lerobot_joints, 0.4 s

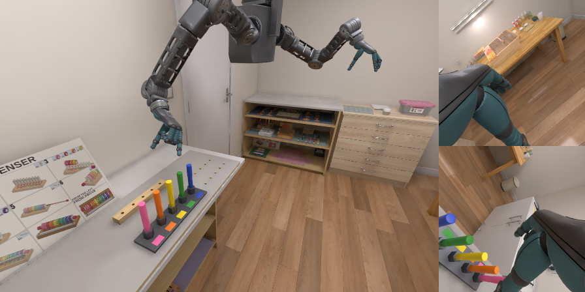R joints 132 69 107 88 109 68 -11, 72 -793 264, 7 -52 -85, 99 16 -2, 71, tips 15 -12 123, 15 104 124, 6 44 74, -10 40 66. L joints 50 39 -42 117 38 -98 49, 543 168 477, 0 0 -100, -100 0 0, 96, tips 15 12 123, 21 -106 124, 4 -106 125, -13 -107 122. Torso joints 728. Base. Camera 587 -1181 570, -53 73 -43, 81 59 -1
{"right_j1.pos": 132.0, "right_j2.pos": 69.0, "right_j3.pos": 106.6, "right_j4.pos": 88.4, "right_j5.pos": 108.6, "right_j6.pos": 68.3, "right_j7.pos": -11.1, "right_grip.pos": 74, "right_thumb_x.pos": 15.2, "right_thumb_y.pos": -12.0, "right_thumb_z.pos": 123.0, "right_index_x.pos": 15.3, "right_index_y.pos": 104.4, "right_index_z.pos": 124.1, "right_middle_x.pos": 6.1, "right_middle_y.pos": 43.7, "right_middle_z.pos": 74.3, "right_ring_x.pos": -9.8, "right_ring_y.pos": 40.2, "right_ring_z.pos": 66.1, "left_j1.pos": 49.9, "left_j2.pos": 39.1, "left_j3.pos": -41.9, "left_j4.pos": 117.5, "left_j5.pos": 37.7, "left_j6.pos": -97.6, "left_j7.pos": 49.3, "left_grip.pos": 100, "left_thumb_x.pos": 15.1, "left_thumb_y.pos": 12.0, "left_thumb_z.pos": 123.1, "left_index_x.pos": 21.1, "left_index_y.pos": -105.7, "left_index_z.pos": 124.2, "left_middle_x.pos": 4.0, "left_middle_y.pos": -106.2, "left_middle_z.pos": 125.3, "left_ring_x.pos": -12.5, "left_ring_y.pos": -106.9, "left_ring_z.pos": 121.5, "t1.pos": 727.9, "forward.pos": 0.0, "left.pos": 0.0, "turn_left.pos": 0.0}

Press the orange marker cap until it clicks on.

{"right_j1.pos": 131.8, "right_j2.pos": 68.0, "right_j3.pos": 106.0, "right_j4.pos": 89.2, "right_j5.pos": 107.6, "right_j6.pos": 68.9, "right_j7.pos": -9.6, "right_grip.pos": 75, "right_thumb_x.pos": 15.3, "right_thumb_y.pos": -12.3, "right_thumb_z.pos": 123.3, "right_index_x.pos": 15.6, "right_index_y.pos": 106.9, "right_index_z.pos": 123.6, "right_middle_x.pos": 6.0, "right_middle_y.pos": 43.7, "right_middle_z.pos": 74.4, "right_ring_x.pos": -9.8, "right_ring_y.pos": 40.2, "right_ring_z.pos": 66.2, "left_j1.pos": 49.8, "left_j2.pos": 39.1, "left_j3.pos": -41.9, "left_j4.pos": 117.5, "left_j5.pos": 37.7, "left_j6.pos": -97.5, "left_j7.pos": 49.3, "left_grip.pos": 100, "left_thumb_x.pos": 15.1, "left_thumb_y.pos": 12.0, "left_thumb_z.pos": 123.1, "left_index_x.pos": 21.1, "left_index_y.pos": -105.7, "left_index_z.pos": 124.2, "left_middle_x.pos": 4.0, "left_middle_y.pos": -106.2, "left_middle_z.pos": 125.3, "left_ring_x.pos": -12.5, "left_ring_y.pos": -106.9, "left_ring_z.pos": 121.5, "t1.pos": 727.9, "forward.pos": 0.0, "left.pos": -0.1, "turn_left.pos": 0.0}
